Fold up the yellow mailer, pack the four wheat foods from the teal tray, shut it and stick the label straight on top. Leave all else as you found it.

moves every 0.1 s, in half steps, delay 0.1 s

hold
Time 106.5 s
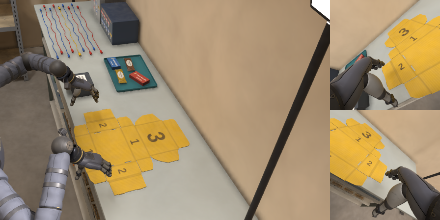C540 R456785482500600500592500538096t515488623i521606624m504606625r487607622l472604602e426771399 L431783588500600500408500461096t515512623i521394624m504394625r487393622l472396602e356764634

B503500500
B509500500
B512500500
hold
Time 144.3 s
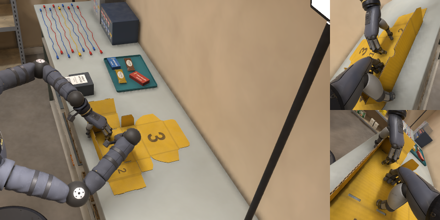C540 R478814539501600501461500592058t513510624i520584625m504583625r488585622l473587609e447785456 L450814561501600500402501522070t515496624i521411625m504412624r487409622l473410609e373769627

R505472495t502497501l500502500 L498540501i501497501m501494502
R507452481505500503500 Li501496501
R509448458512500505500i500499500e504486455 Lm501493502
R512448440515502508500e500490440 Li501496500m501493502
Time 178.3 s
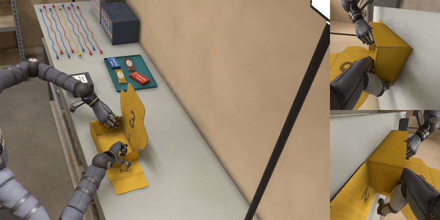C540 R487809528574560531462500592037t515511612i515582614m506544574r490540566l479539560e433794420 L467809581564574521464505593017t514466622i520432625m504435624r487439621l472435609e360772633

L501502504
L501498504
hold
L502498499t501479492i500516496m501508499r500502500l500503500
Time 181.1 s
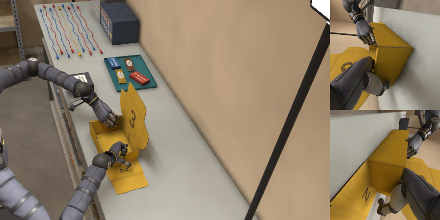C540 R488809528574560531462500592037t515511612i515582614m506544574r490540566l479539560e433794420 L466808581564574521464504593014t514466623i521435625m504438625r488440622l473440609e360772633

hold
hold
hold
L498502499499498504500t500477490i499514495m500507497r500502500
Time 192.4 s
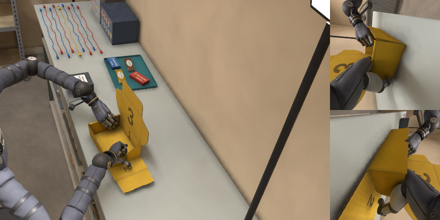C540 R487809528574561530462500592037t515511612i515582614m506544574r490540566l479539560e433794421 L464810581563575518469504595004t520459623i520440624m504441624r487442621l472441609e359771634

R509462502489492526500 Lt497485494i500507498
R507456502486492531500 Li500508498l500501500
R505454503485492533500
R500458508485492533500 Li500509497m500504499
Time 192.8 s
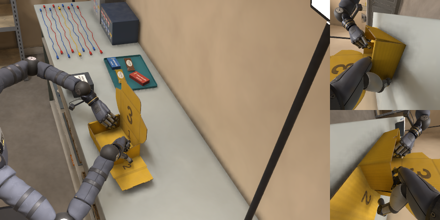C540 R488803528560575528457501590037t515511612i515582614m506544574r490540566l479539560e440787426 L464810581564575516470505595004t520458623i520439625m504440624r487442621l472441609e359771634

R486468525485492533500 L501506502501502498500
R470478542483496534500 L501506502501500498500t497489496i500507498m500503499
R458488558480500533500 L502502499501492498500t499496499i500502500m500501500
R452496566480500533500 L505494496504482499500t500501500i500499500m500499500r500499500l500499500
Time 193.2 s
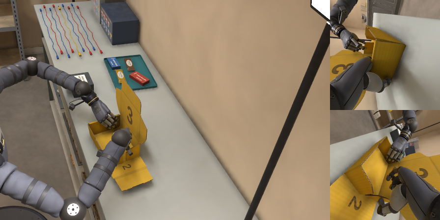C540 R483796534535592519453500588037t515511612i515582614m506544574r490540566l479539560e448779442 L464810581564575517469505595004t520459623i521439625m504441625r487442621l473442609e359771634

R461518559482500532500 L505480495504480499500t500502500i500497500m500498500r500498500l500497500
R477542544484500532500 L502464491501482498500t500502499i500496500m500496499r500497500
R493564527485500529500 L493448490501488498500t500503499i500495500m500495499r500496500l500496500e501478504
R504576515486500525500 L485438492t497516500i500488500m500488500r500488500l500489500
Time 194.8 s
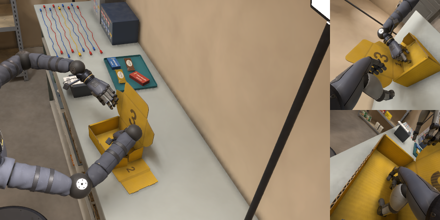C540 R477817546501600501453500588037t515511611i515583612m506544574r490540566l479539560e447782464 L458783588550586491439542567062t515492624i521415625m504415625r487414622l472411609e349766638

L502486530465488510500e481500505
Rt500501503e496510495 L502488530465488510500l500501500
L504488530465488508500
Rt500502503i500501503 L504490530465490508500
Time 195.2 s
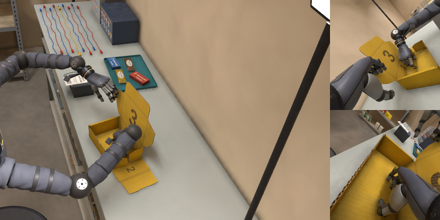C540 R477817547501600501453500588038t515510612i515581613m506544574r490540566l479539560e448781464 L457779593546585473431553549062t515492624i521415625m504415625r487414622l473412609e345767639

L504490530465490508500l499500500
Rt500503503 L506492529465488508500
L508496527465488510500
Rt500504502i500502503 L511496526465490510500
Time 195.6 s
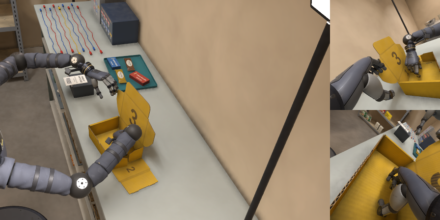C540 R477816547501600501453500588038t515510612i515581613m506544574r490540566l479539560e448781464 L456776598545578456425559528062t515492624i521415625m504415625r487414622l472412609e342770640

L514498529465490510500
Ri501503503 L519500530465488510500
Rt500505502 L526502532468488513500
L530506533469488515500
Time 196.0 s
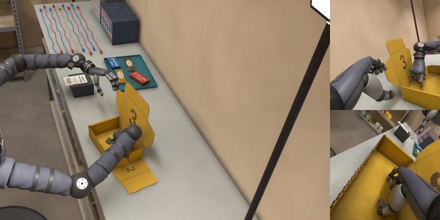C540 R477816547501600501453499588037t515510612i515581613m506544574r490540566l479539560e448782464 L458774603544568441419558507062t515492624i521415625m504415625r487414622l472412609e342772639

L536510533468490518500
Rt500505501i500503502 L543514534468490518500
L547516533469490517500
Rt500506501i500503502 L547518533469488517500e533500491
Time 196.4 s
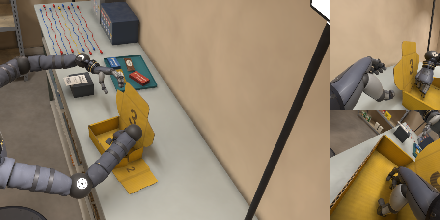C540 R477816547501600501453499588037t515511612i515582613m506544574r490540566l479539560e448782463 L464775608541559430413549490062t515492624i521415625m504415625r487414622l472412609e347773638

L544518531468488518500e533498491
Rt499505502 L544516531469488517500
L542518530471490516500
Ri499502503 L536514525477492513500
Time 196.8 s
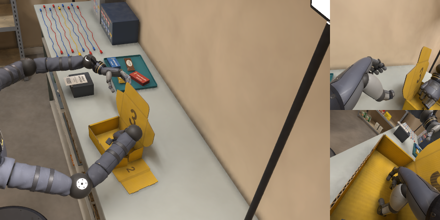C540 R477816546501600501453499588037t515511612i515583613m506544574r490540566l479539560e448781463 L473777615540546421409531472062t515492624i521415625m504415625r487414622l472412609e356774635

L523512516486496508500
Rt499506501
hold
R502544499
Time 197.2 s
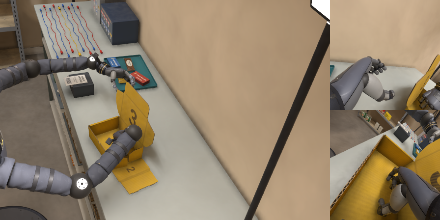C540 R477816546501600501453499588037t515511612i515582613m506544574r490540566l479539560e448782463 L476778617540540418409524467062t515492624i521415625m504415625r487414622l472412609e358774633

L507506504
Ri500503503
Rt501504501 L509508504
Ri500504503 L512510505
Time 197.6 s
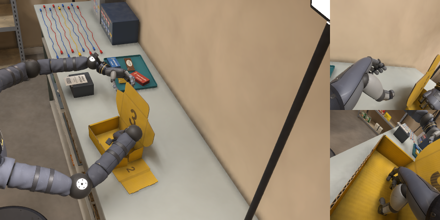C540 R477817547500600502453498588033t514514611i515581613m506544574r490540566l479539560e448782463 L476778617540541418409525467062t515492624i521415625m504415625r487414622l472412609e358774633

L512510507
Rt502502501 L510508506
Ri500505503
Rt502501501 L507506504
hold
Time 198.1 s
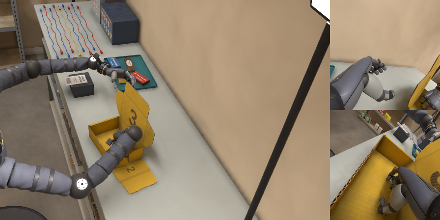C540 R477817547500600503453498588034t514514611i515582613m506544574r490540566l479539560e447782463 L477778617540541418409525467062t515492624i521415625m504415625r487414622l472412609e359774633

L507506502
Ri499505504 L510506491498496501500
Rt501500502 L516508475499494502500
Ri499506504 L521508463499492502500
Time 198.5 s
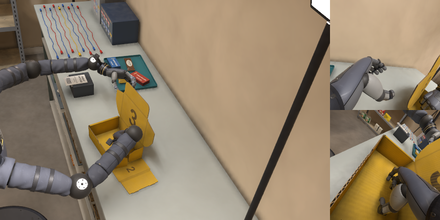C540 R477817547500600503453498588034t514514611i515581613m506544574r490540566l479539560e447782463 L478779615542540419409524465062t515492624i521415625m504415625r487414622l472412609e359775633

Rt501500501 L521506457499492502500
Rt500500501 L512506455499492502500
L501506458499494504500e487476512
Rt500499501i499507504 L484502465499496502500e473476516
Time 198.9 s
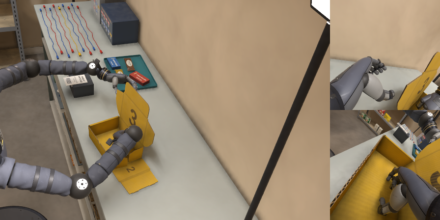C540 R477817547500600503453497588034t514514610i515581613m506544574r490540566l479539560e447782463 L479779605546541421411522460062t515492624i521415625m504415625r487414622l472412609e357772634

L473500470e463480517
L472502468e469478515
Ri499508504 L479502462e480474512
L489500455e490474507
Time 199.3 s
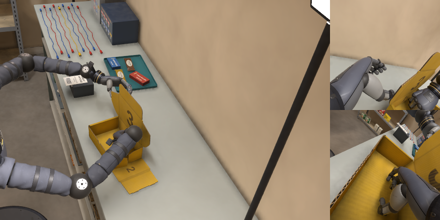C540 R477817547500600503453497588034t514513610i515581613m506544574r490540566l479539560e447782463 L473778597547540421411522459060t515490624i521415625m504415625r487414622l472412609e351767638

Rt499499501i499509504 L498500451e503466503
L508502454t501503500
Ri499510504 L513504459t502501500i500503500m500502500r500502500l500503500
L517508464m500503500r500503500
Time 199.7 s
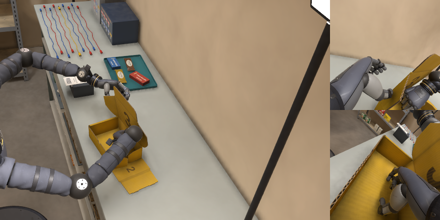C540 R477817547500600503453497588034t514513610i515581613m506544574r490540566l479539560e447782463 L472777589546540421411522459058t512488624i521415625m504415625r487414622l472413609e352760638

Ri499511504 L519508472t504499501r500502500
L521508478t504498500m501500500r500504500l500503500
Ri500512504 L520508484t503492500i500504500m500501500r500506500l500505500
L519510486t504483499i500509500m500504500
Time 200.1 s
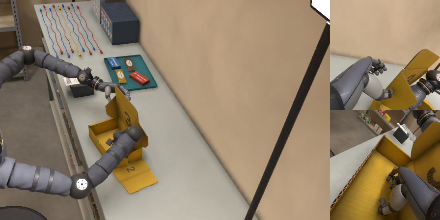C540 R477817547500600503453497588034t514514610i515581613m506544574r490540566l479539560e447782463 L474777584546540421411522460053t513486624i521418625m504417625r487419622l473418609e356757637

Rt499498501 L520508490t503477496i500513499m500507499r500504500l500503500
L519508493t503488499i500506500m500504500l500502500
L518508491t502497500i500504500m500505500r500507500l500507500
L518508491t501505502i500500501r500507500l500507500
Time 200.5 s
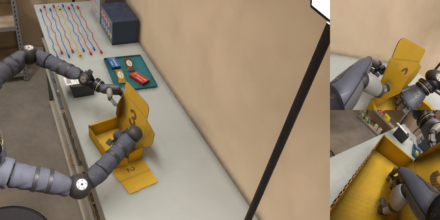C540 R477817547500600503453497588034t514514610i515581613m506544574r490540566l479539560e447782463 L476778581546540421411522460028t514469622i521429625m504423625r487424622l473423609e358755636

Rt498497501i499512504 L519508493t501504501i500501500
L517508495t501500500i500502499m500503500r500504500l500504500
L517508495t501498500i500502499r500503500
L517508495
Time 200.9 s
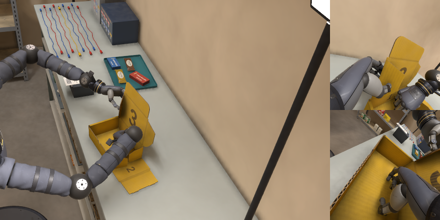C540 R477817547500600503453497588034t514514610i515581613m506544574r490540566l479539560e447782463 L477778580546540421411522460028t515472623i521431624m504427625r487431622l473429609e361754635

L518508497t501498500i500501500m500501500l500501500
Ri500513504 L518508499t501498500m500501500r500501500l500501500
Rt498496501 L518510499l500501500
L518510499t500498500i500501500m500501500r500501500l500501500
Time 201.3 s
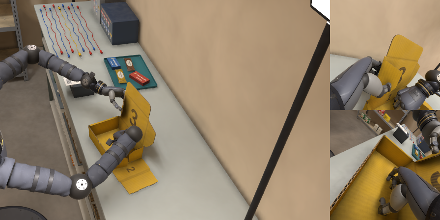C540 R477817547500600503453497588034t513514610i515581613m506544574r490540566l479539560e447782463 L479779578546540421411522460026t515471623i521432624m504429625r488433622l473430609e363754634

L517508501t500497500m500501500r500501500l500501500
L518508503i500501500m500501500l500501500
L516508504i500501500m500501500r500501500l500502500
L513508503t500497499i500502500m500502500r500501500
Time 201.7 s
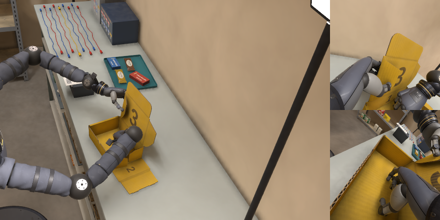C540 R477817547500600503453497588035t513513610i515582613m506544574r490540566l479539560e447782463 L481779578546540421411522460024t515470623i521433624m504430625r488434622l473432609e364755633

Lt500495499i500502500r500502500
Lt500494499i500503500m500502500
Lt501494499i500503500m500502500l500501500
Lt501493499i500503500m500503500r500501500l500502500
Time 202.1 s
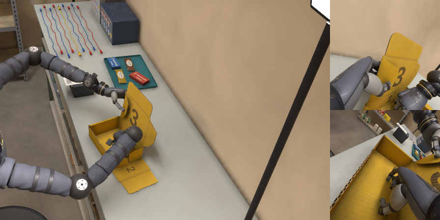C540 R477817547500600503453497588035t513513610i515582613m506544574r490540566l479539560e447782463 L481780578546540421411522460018t515467623i521436624m504432625r488436622l473433609e364755633

Lt501492498i500504499r500502500l500503500
Rt500497501 Lt501491498i500505499m500503500
Lt501490497i500506498m500503499r500503500l500502500
Lt500493498i500504499l499502500
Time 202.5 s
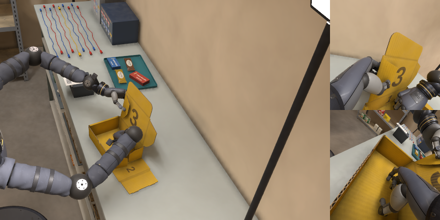C540 R477817547500600503453497588035t513513610i515582613m506544574r490540566l479539560e447782463 L481780578546540421411522459011t516463622i521439624m504435625r488437622l473436609e364755633

Li500504499m500502500r500502500
Ll500502500
Lt500493498r500501500
Rt500496501i499513504 Li500505499m500501500r500501500
Lt501492498m500501500r500501500l500501500
Li500506499m500502500r500501500
Lt501491497r500501500l500501500
Rt501495501 Lt501489496i500508498m500502499r500501500l500501500
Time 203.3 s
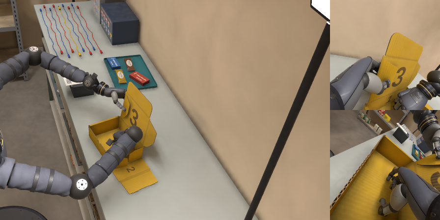C540 R477817547500600503453497588035t513513610i515582613m506544574r490540566l479539560e447782463 L481780578546540421411522459008t516462623i521439625m504440624r488441622l473439609e364755633

Lt501486495i500509497m500502499
L506500507501500502500t501491497i500506498
L501486518505500503500t500498500i500501500m500499501
Rt501495501 L497466534511500503500t500501500i500499500m500497501r500498500l500498500
L491446550518502503500t500502500i500497500m500496501r500497500l500497500
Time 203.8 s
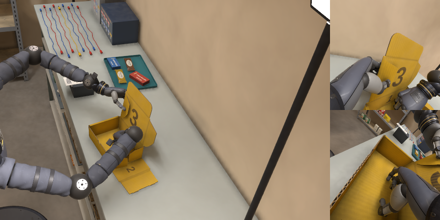C540 R477817547499600504453497588036t513512610i515582613m506544574r490540566l479539560e447782463 L481777580546543422411522460008t516463623i521439625m504440624r488442622l473440609e363751634

Rt501494501 L487436558523502506500t500503500i500496500m500495500r500495500l500495500
L488432560525502507500t500505500i500494500m500494500r500493500l500493500
Rt501494500 L494432558525502507500t499517500i500486500m500486500r500485500l500488501
L509434556521500507500t499524501i500479501m500482501r500480500l498478500e496464495
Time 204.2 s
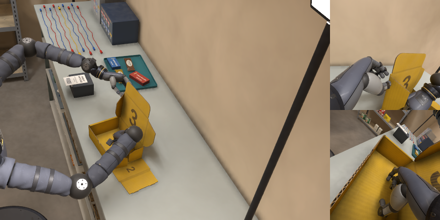C540 R477817547500600503453497588037t513510610i515581613m506544574r490540566l479539560e447782463 L477763592543557430410525465020t516469624i521434625m504434624r488435622l473433609e357742636

Rt502495500 L531434551516500504500i500484501m500484501r500485500l500482500e521470486
L558442537t500511500i500492500r500490500l500489499e549482474
Rt502496501 L575456516i500498499m500496500r500495500
Ri498514504 L574476477
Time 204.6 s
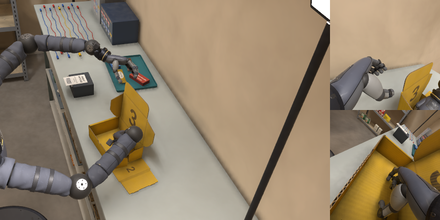C540 R477817547499600504453497588041t514507609i515582613m506544574r490540566l479539560e447782463 L482751600542564436409526468059t515490625i521416626m504416625r488417622l472413610e362738633

L561490445
L542500430
L523504433
L489508447e487462497
